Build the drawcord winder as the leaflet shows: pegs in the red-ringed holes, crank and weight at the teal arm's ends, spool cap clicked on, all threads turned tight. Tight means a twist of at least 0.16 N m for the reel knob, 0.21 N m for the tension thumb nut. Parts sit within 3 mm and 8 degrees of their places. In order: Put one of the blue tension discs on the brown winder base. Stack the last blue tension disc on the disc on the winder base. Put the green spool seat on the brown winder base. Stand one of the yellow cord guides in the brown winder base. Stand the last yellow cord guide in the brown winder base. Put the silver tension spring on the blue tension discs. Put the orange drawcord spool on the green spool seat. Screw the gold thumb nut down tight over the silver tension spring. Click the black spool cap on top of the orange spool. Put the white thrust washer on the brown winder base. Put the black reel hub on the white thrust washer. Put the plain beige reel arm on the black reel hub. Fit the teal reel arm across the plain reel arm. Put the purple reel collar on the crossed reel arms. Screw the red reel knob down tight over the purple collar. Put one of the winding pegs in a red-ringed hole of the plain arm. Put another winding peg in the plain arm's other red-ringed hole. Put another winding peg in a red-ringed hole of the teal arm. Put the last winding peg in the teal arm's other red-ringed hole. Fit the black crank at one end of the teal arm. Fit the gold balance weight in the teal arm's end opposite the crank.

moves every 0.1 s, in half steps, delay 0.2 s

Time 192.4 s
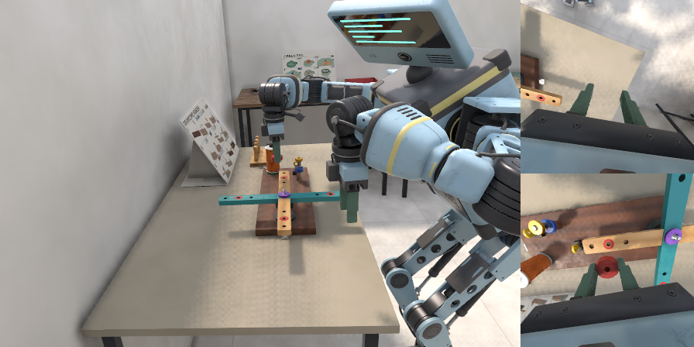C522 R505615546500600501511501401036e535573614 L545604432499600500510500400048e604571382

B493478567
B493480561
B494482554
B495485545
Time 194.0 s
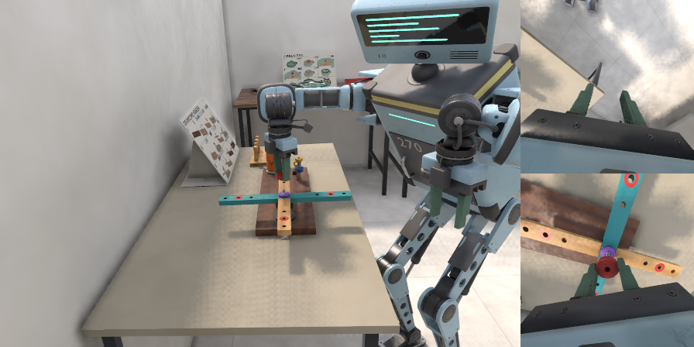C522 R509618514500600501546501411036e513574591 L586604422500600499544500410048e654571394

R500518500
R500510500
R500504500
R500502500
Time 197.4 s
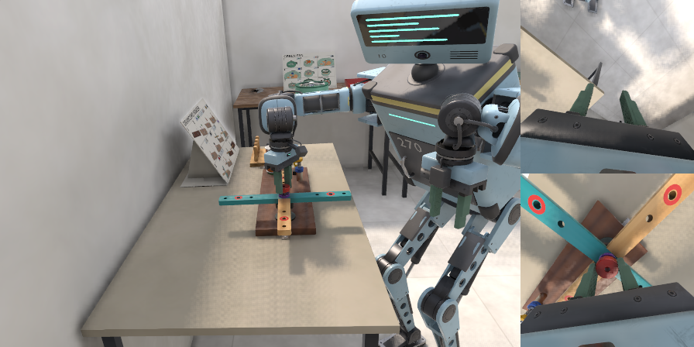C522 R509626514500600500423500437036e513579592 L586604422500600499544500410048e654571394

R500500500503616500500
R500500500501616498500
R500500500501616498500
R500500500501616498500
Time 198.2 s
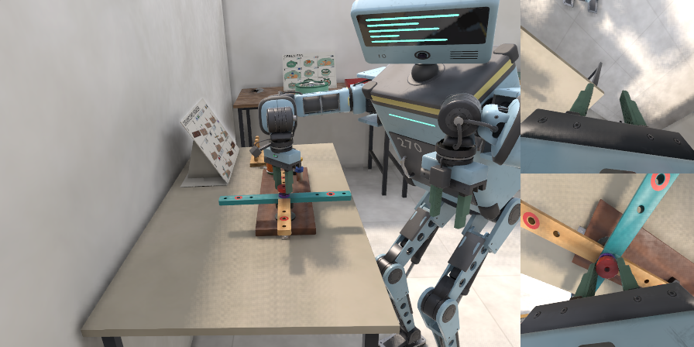C522 R509626514500600500453499588036e513580592 L586604422500600499544500410048e654571394

R500500500503616500500
R500500500503616500500
R500500500503616500500
R500502500503616500500e500498500
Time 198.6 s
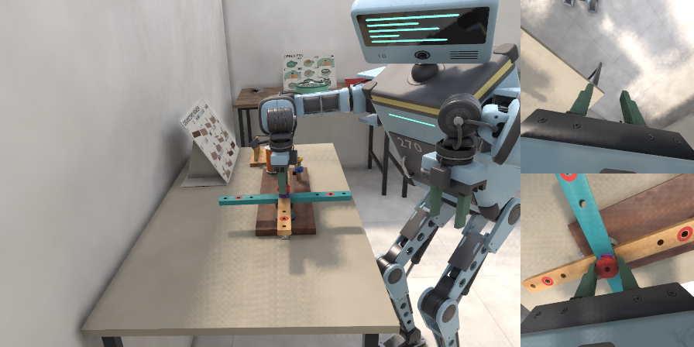C522 R509626514500600500539500592036e513581592 L586604422500600499544500410048e654571394

R500502500503608500500
R500500500503568500500
hold
hold
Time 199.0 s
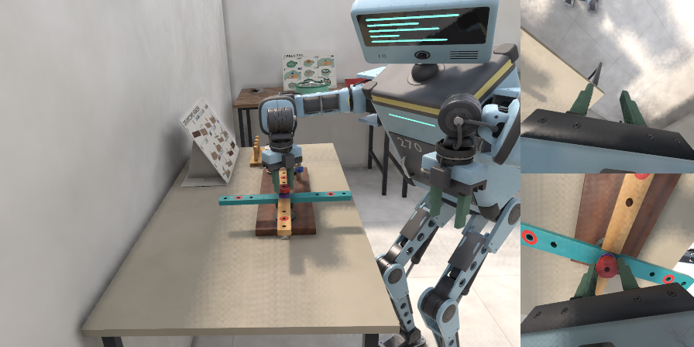C522 R509626514499600500594500535036e513581592 L586604422500600499544500410048e654571394

R500500500501500498500
R500500500500500500510
hold
hold
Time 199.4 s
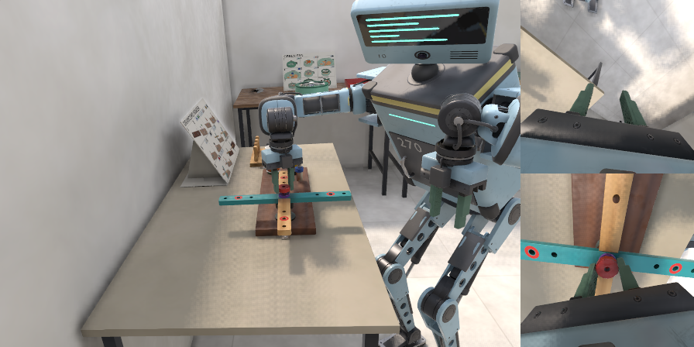C522 R509626514499600500595501531039e513581592 L586604422500600499544500410048e654571394

hold
R500500500501492498500
R500500500500452500500
R500500500500408500500
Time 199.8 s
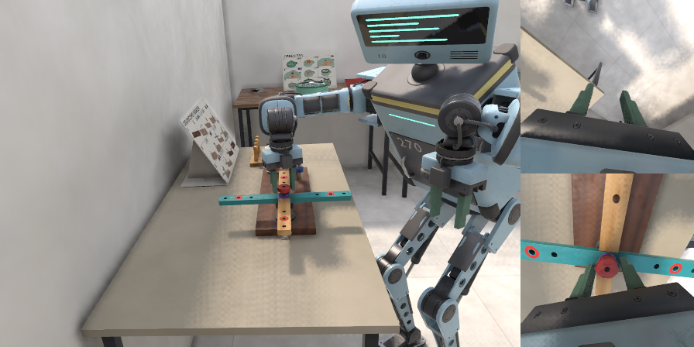C522 R509627514500600501594500533046e513581592 L586604422500600499544500410048e654571394

R500500500500388500500
R500500500498384499500
R500500500498384499500e500494503
R500500500500384500500
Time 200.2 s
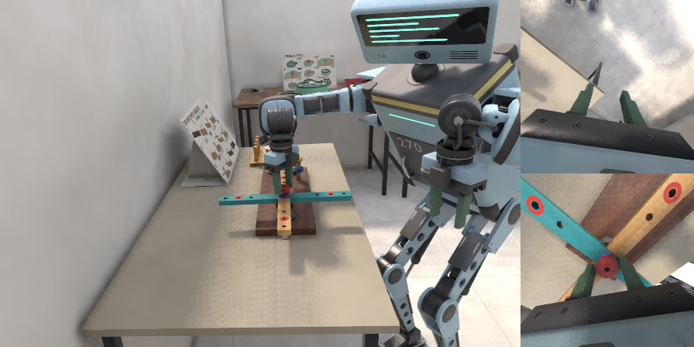C522 R509626514500600501544500590046e513581592 L586604422500600499544500410048e654571394

R500500500500384500500
R500502500500384500500
R500500500498384499500
R500500500498384499500e499492504
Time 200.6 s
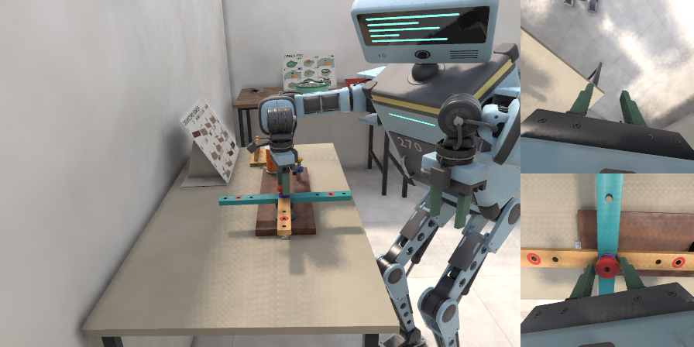C522 R509627514500600501458499591046e513581591 L586604422500600499544500410048e654571394

R500500500499384502500
R502500501499384502500
R500498500498384499500
R500500500501384498500
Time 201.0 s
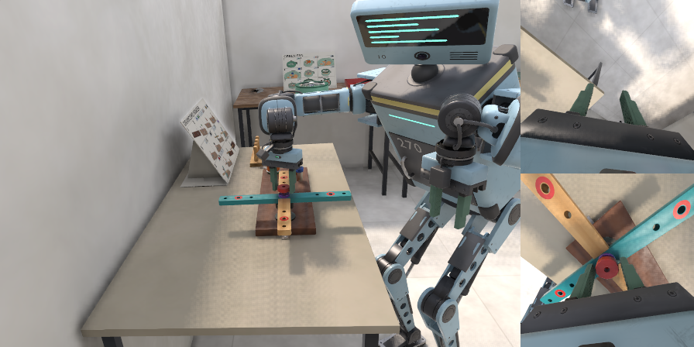C522 R509627514499600500403499525046e513580592 L586604422500600500544500410048e654571394

R500500500500384500500
R500500500498384499500e500494503
R500500500498384499500
R500500500499386502500
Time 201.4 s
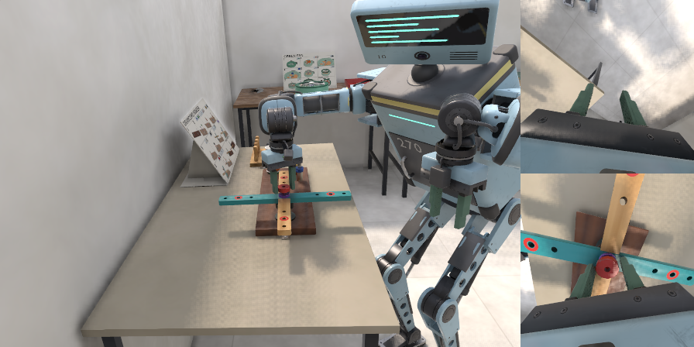C522 R509627514500600501420500440046e513579592 L586604422500600500544500410048e654571394

R500502500500384500500
R500500500500384500500
R500500500500384500500e500494500
R500500500500384500500
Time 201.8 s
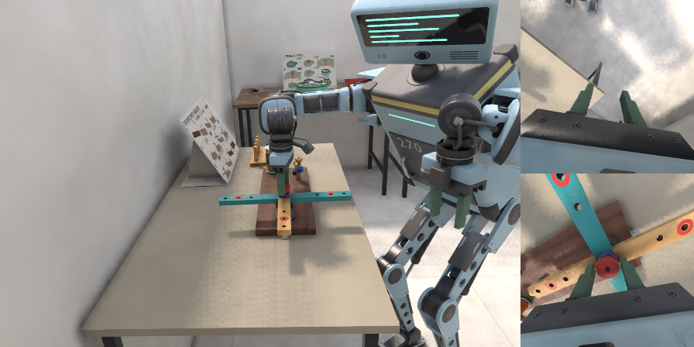C522 R509627514500600501495501400046e513579592 L586604422500600500544500410048e654571394

R500500500498384499500
R500500500498384499500
R500500500500384500500
R500500500500392500500e500494497
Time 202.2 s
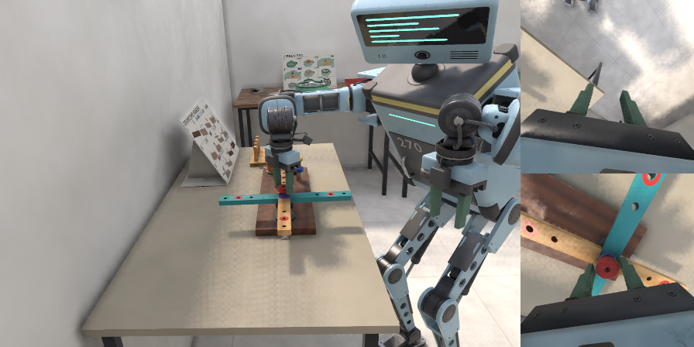C522 R509627514500600500574500433046e513579592 L586604422500600499544500410048e654571394

R500500500500434500500
R500500500500478500500
R500500500
hold
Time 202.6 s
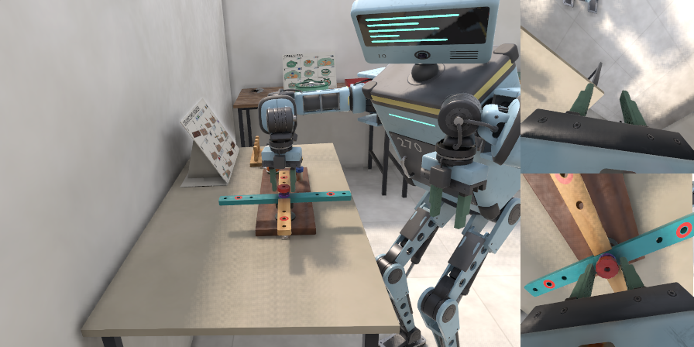C522 R509627514500600501598500479046e513578592 L586604422500600499544500410048e654571394

R500500500500500500460
R500500500500500500460
R500500500500500500460
R500500500500500500490
R500500500500508500490
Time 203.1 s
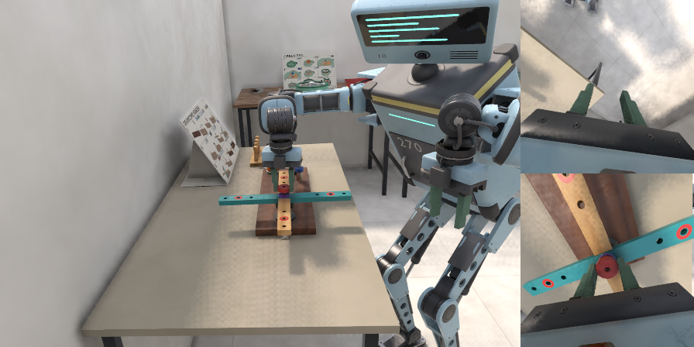C522 R509627514500600501598500479036e513578592 L586604422500600499544500410048e654571394

R500500500500550500490
R500500500500594500500
R500500500502612501500
R500500500502614501500
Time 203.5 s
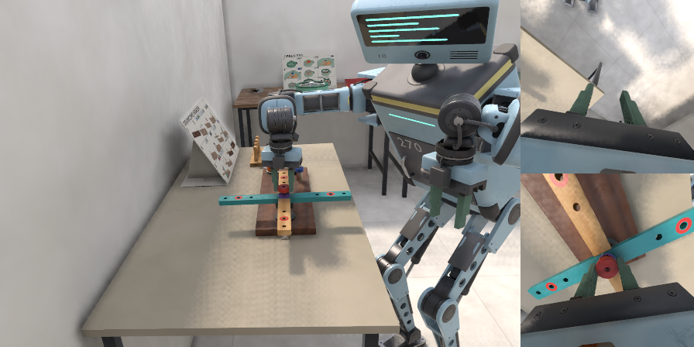C522 R509627514500600500589500454036e513579592 L586604422500600499544500410048e654571394

R500500500502616501500
R500500500502616501500e500496500
R500500500503616500500
R500500500503616500500
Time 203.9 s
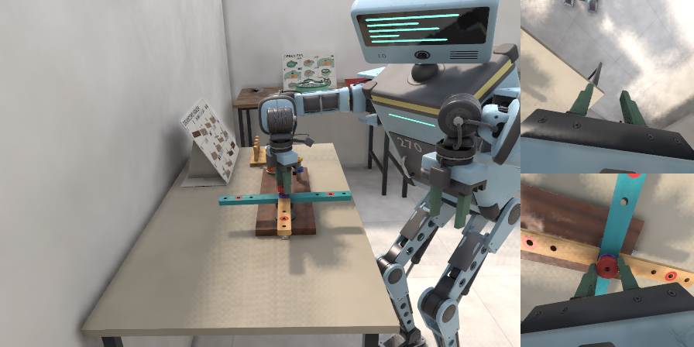C522 R509627514500600500521500402036e513579592 L586604422500600499544500410048e654571394

R500500500503616500500
R500500500503616500500
R500500500503616500500
R500500500503616500500e500496497
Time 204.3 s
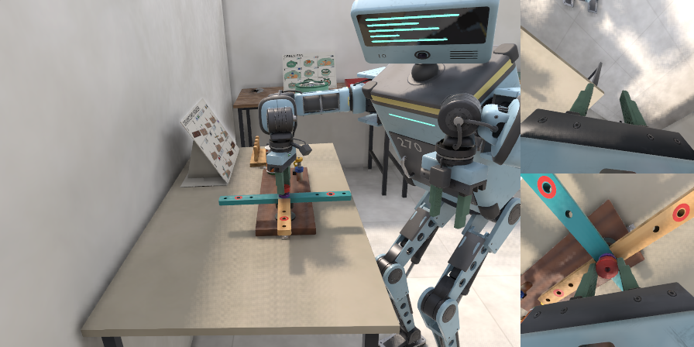C522 R509627514500600500438500422036e513580592 L586604422500600499544500410048e654571394

R500500500501616498500
R500500500501616498500
R500500500501616498500
R500500500501616498500
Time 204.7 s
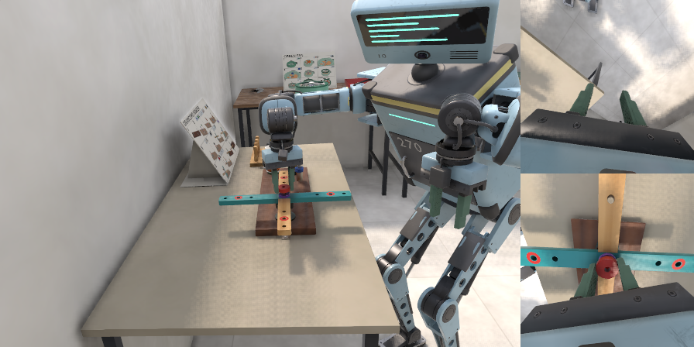C522 R509627514499600500400499498036e513580592 L586604422500600500544500410048e654571394

R500500500501616498500
R500500500501616498500e500498500
R500500500501614498500
R500500500501616498500
